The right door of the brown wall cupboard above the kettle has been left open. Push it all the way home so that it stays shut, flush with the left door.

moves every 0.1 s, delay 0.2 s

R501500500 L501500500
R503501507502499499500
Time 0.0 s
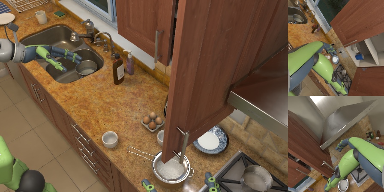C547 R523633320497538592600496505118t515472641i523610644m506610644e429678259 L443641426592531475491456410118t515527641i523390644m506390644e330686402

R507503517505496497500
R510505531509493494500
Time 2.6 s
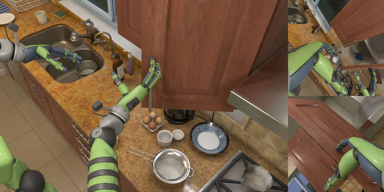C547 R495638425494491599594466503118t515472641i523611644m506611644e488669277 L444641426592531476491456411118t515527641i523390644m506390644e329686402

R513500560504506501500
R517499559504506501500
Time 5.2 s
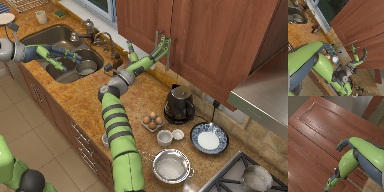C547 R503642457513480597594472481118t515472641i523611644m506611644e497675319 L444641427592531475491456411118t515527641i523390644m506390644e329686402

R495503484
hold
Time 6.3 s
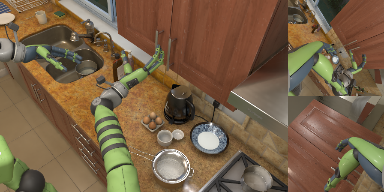C547 R501644450513480597594472481118t515472641i523611644m506611644e496673311 L444641427592531475491456411118t515527641i523390644m506390644e330686402

hold
hold
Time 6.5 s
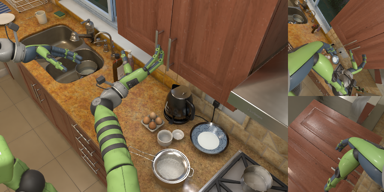C547 R501644450513480597594472481118t515472641i523611644m506611644e496673311 L444641427592531475491456411118t515527641i523390644m506390644e330686402

hold
hold
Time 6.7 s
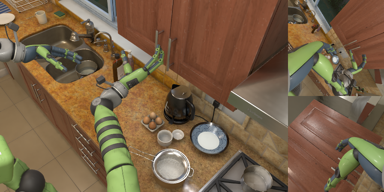C547 R501644450513480597594472481118t515472641i523611644m506611644e496673311 L444641427592531475491456411118t515527641i523390644m506390644e330686402

hold
hold
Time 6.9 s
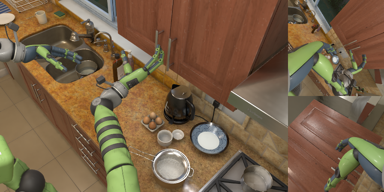C547 R501644450513480597594472481118t515472641i523611644m506611644e496673311 L444641427592531475491456411118t515527641i523390644m506390644e330686402

hold
hold
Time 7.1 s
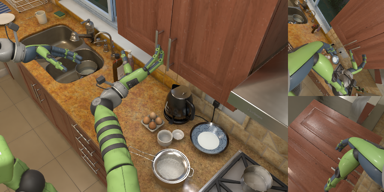C547 R501644450513480597594472481118t515472641i523611644m506611644e496673311 L444641427592531475491456411118t515527641i523390644m506390644e330686402

done
